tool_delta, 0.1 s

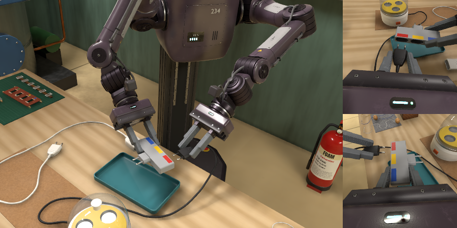R -34 567 674, 47 56 -68, -82 0 -57, 41. L 75 561 660, -62 55 -56, -64 5 76, 34. Camera 671, 3 57 82, 100 -5 0

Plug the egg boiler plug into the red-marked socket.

R500500500500500500490 L503501505500500500491
